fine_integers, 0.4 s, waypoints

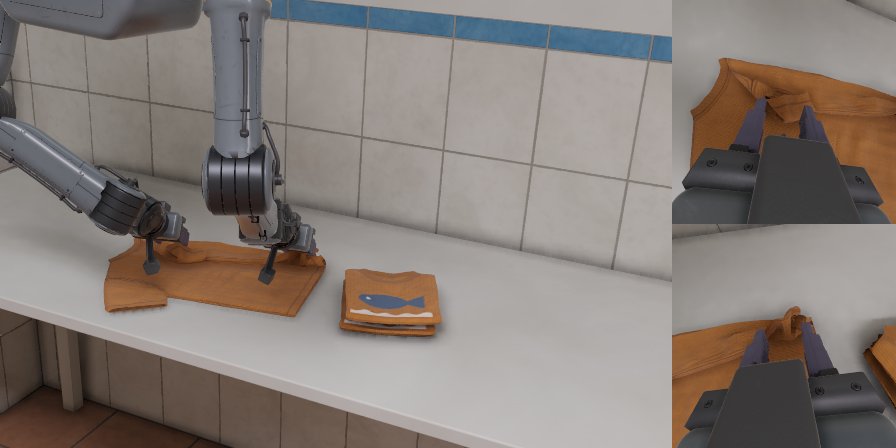R 378 -97 862, 77 31 -56, 38 -93 0, 43. L 225 110 873, 72 38 -58, 47 -89 0, 44. Base. Camera -864 -1082 1552, 75 54 -37, 60 -80 4
37769,-9734,86247,-25766,-5098,-13713,4341,22520,11034,87299,-25328,-6264,-13144,4427,0,0,0

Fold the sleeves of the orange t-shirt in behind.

34208,-11625,92526,-28665,-5670,-8277,4341,18610,9069,92476,-26702,-9863,-7641,4427,3,7,1
